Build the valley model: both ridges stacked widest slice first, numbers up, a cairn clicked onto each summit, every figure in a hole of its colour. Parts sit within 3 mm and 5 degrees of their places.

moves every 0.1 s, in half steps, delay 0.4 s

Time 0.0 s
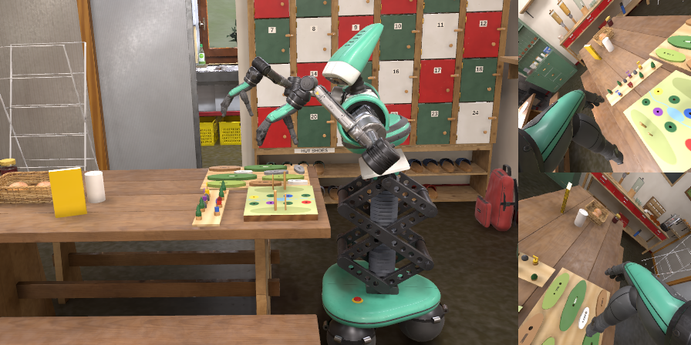C517 R472602796500600500401500514096t515488623i521606624m504606625r487607622l472604602e538585861 L511604681499600500599501486096t515512623i521394624m504394625r487393622l472396602e593615659

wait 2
R502504496496500498500
R504508492492502496500
R506516485488504495500e501500504
R508522478482506491500e502498506
R511526473477508488500e503504510
R516530466469510484500e501502507
R520534462465514480500e503508513
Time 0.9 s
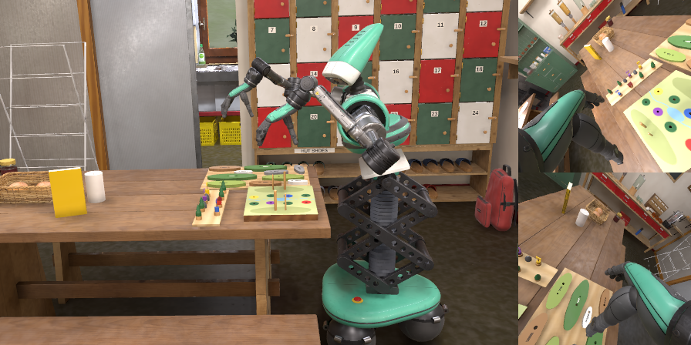C517 R472604794503600494401503515096t515488623i521606624m504606625r487607622l472604602e538586861 L511604681499600500599501486096t515512623i521394624m504394625r487393622l472396602e593615659

R523536459461518475500e503506513
R525540455456524469500e503508513
R528536453454530463500e504508515
R533532452450534456500e504512517
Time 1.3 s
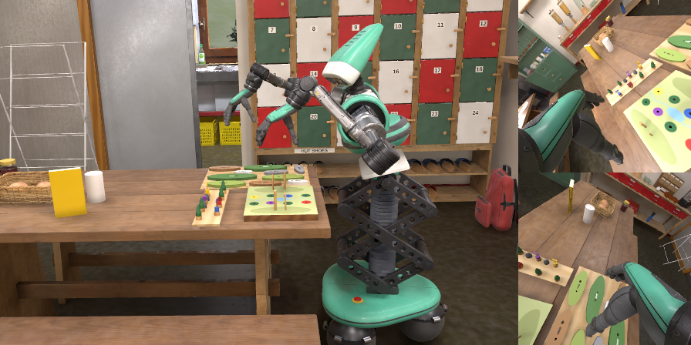C517 R476610786512595473404518520096t515488623i521606624m504606625r487607622l472604602e538586863 L511604681499600500599501486096t515512623i521394624m504394625r487393622l472396602e593615659

R535528452448540450500e504510517
R533522452447548443500e507510520
R527512454446554433500e507506518
R521504456445560426500e506506516
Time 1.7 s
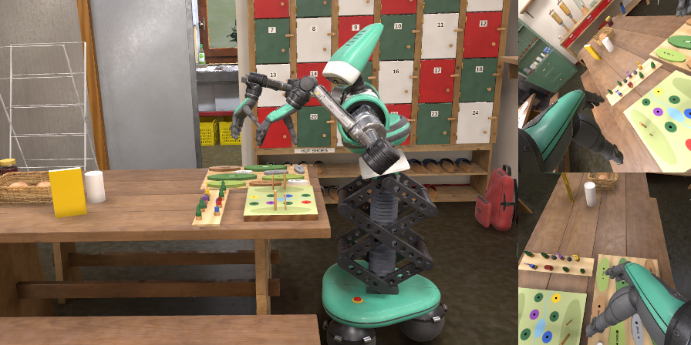C517 R482617776524579443415546527096t515488623i521606624m504606625r487607622l472604602e539588865 L511604681499600500599501486096t515512623i521394624m504394625r487393622l472396602e593614659

R511488460446566420500e508504519
R500478463445568413500e506498513
R487466466444572409500e505492509
R474452472446574404500e505486506
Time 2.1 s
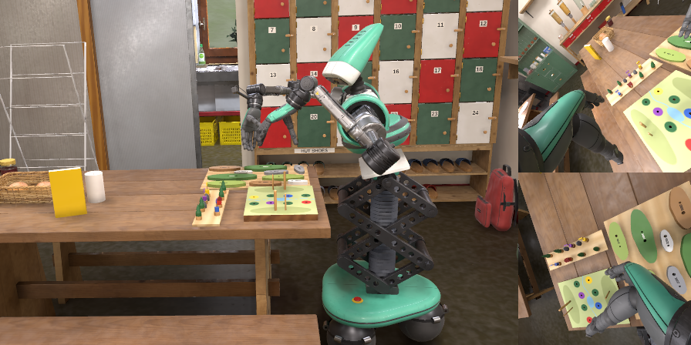C517 R488619763519531407464591523096t515488623i521606624m504606625r487607622l472604602e540590869 L511604681499600500599501486096t515512623i521394624m504394625r487393622l472396602e593615659

R462444480443576401500e505486506
R450440487441576398500e504474499
R444440495438576395500e506470498
R440442506437576397500e507466496
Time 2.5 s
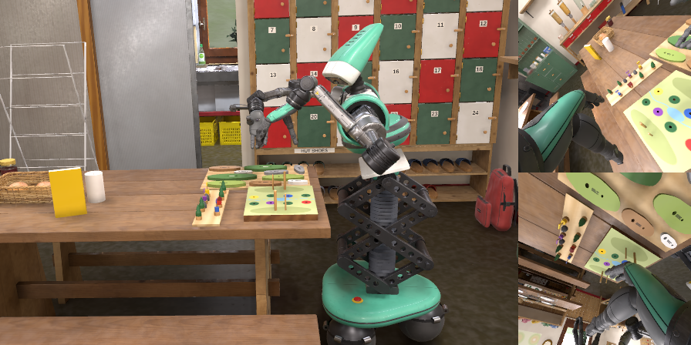C517 R485613756480495402525596490096t515488623i521606624m504606625r487607622l472604602e541589871 L511604681499600500599501486096t515512623i521394624m504394625r487393622l472396602e593615659

R440454519434576396500
R443468532431578396500
R449486545431578399500
R457504557429580403500e513462494
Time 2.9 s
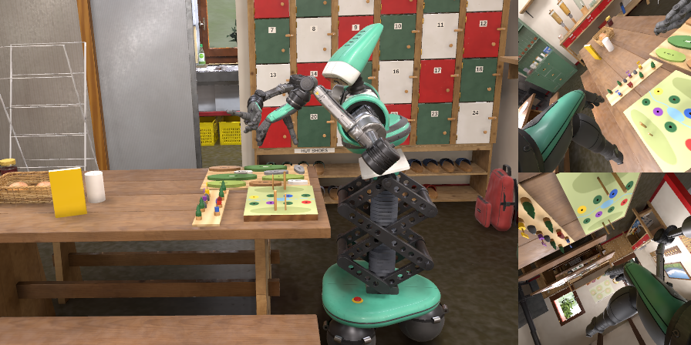C517 R472600755425495435558542430096t515488623i521606624m504606625r487607622l472604602e542584871 L511604681499600500599501486096t515512623i521394624m504394625r487393622l472396602e593615659

R466522568428584409500e513464494
R476536577431586414500e513466494
R488546586433590420500e515468496
R503554591437594428500e515470496
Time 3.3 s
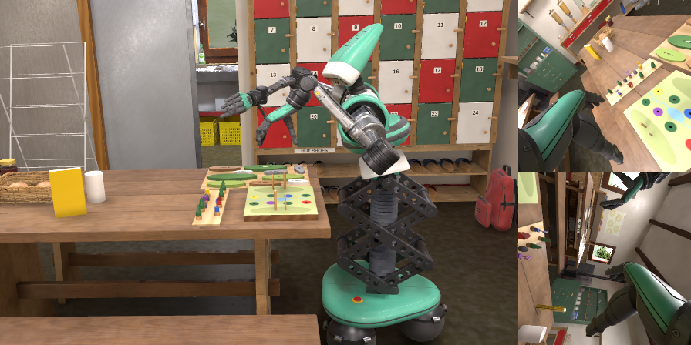C517 R459597765411540477509466406096t515488623i521606624m504606625r487607622l472604602e544575869 L511604681499600500599501486096t515512623i521394624m504394625r487393622l472396602e592615659

R517556595443596435500e515470496
R530554595450596443500e514474498
R543554595457596452500e515474496
R553550591467594457500e513476494
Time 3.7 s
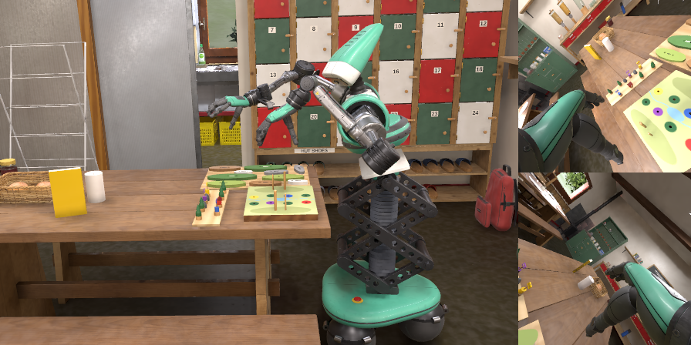C517 R457610785446584494423448463096t515488623i521606624m504606625r487607622l472604602e548567869 L511604681500600500599500486096t515512623i521394624m504394625r487393622l472396602e592615659

R561542585473592462500e513476494
R568534578481588469500e512480495
R573526572490582472500e510484497
R572518565495574475500e509486495
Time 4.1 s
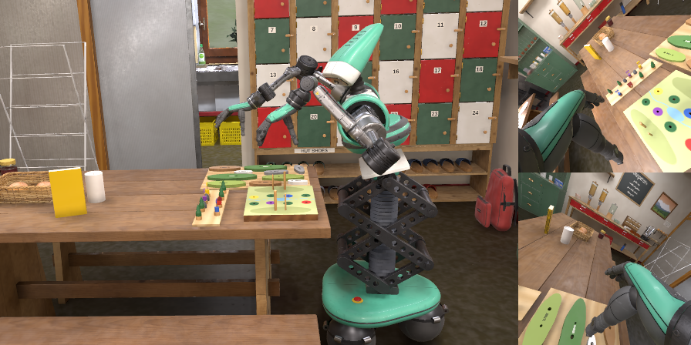C517 R465621803472596490408476531096t515488623i521606624m504606625r487607622l472604602e550564869 L511604681500600500599500486096t515512623i521394624m504394625r487393622l472396602e593615659

R569512554500566479500e509486495
R565506547503560482500e506488495
R560500541506552485500e506488495
R552496534508544488500
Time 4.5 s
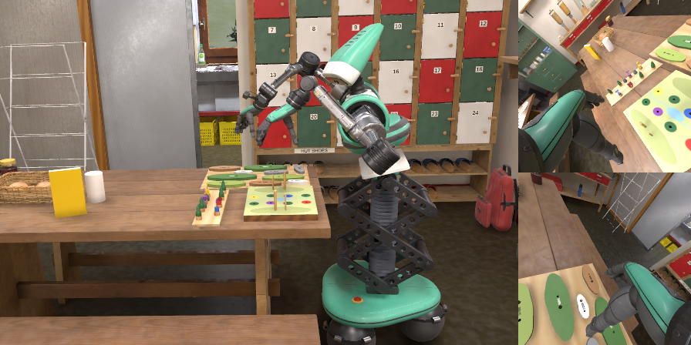C517 R483628821488599490448503585096t515488623i521606624m504606625r488607622l472604602e554559869 L511604681499600500599501486096t515512623i521394624m504394625r487393622l472396602e593615659

R545496525507534489500
R537496519506526492500
R526496515505520493500
R515496508505512496500
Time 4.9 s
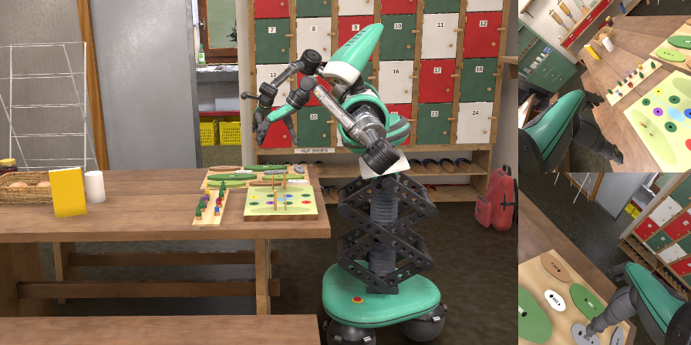C517 R496629830495600496485504599096t515488623i521606624m504606625r487607622l472604602e555556869 L511604681499600500599501486096t515512623i521394624m504394625r487393622l472396602e593615659

R507496502
R503498500
hold
hold
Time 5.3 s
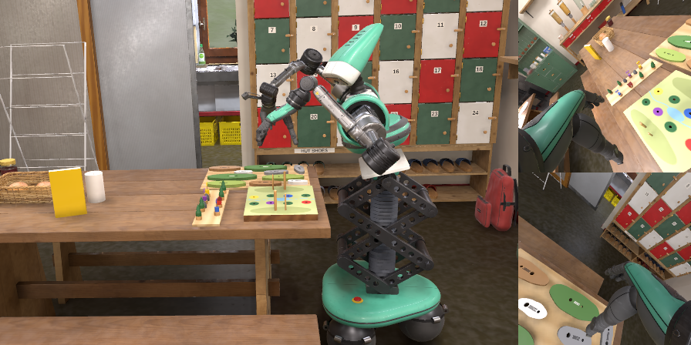C517 R502628834499600500501500600096t515488623i521606624m504606625r487607622l472604602e556556869 L511604681499600500599501486096t515512623i521394624m504394625r487393622l472396602e593615659

R500502500m500499500 L500498497
R500514500t500506501i500494501m500494500r500494500l500496502 L499498483
R500530500t500511501i500489501m500488500r500488500l500491504 L496500461
R500546500t500508501i500493501e488512495 L492500434
R500556500t500506500i500495500m500495500r500495500l500496502e484516493 L489500418
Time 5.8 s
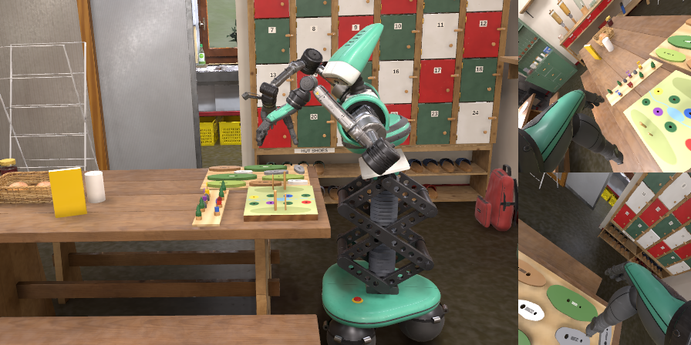C517 R502628834500600500501500600096t515488623i521606624m504606625r487607622l472604602e556556869 L511604681499600500599501486096t515512623i521394624m504394625r487393622l472396602e593615659

R499558498500502500500t500505501r500498500e482520494 L491500427
R500558500t500513501i500493501m500498500e482522497 L493500448499500498500
R501560502t500502500i500499500m500499500e481524495 L497500474
R500560500t500497499i500501500l501499501e481526495
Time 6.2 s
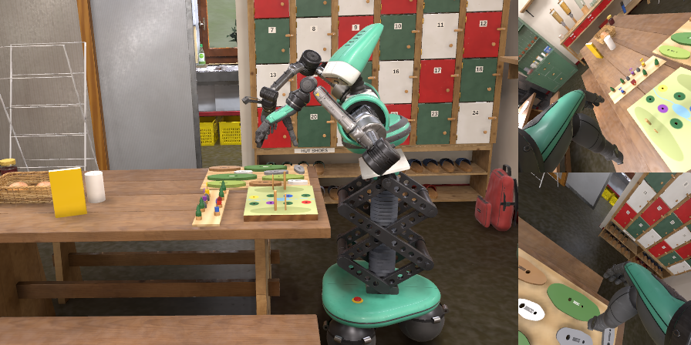C517 R502634834500600500501500600084t515497624i521596625m504596625r488596622l472597606e554558868 L510604673499600500599501486096t515512623i521394624m504394625r487393622l472396602e593615659

R502560499e481526493
R500558500l500499500e482524491
R500548500
R500536500
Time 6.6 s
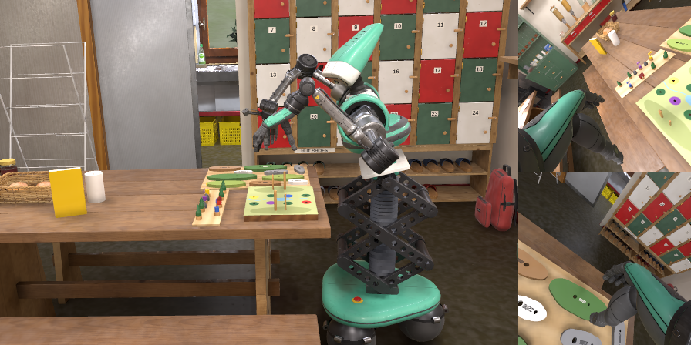C517 R502649834500600500502500600073t515505625i521592626m504594625r488595622l472596606e549564867 L508604662500600500599500486096t515512623i521394624m504394625r487393622l472396602e592614659

R501520502
hold
hold
hold
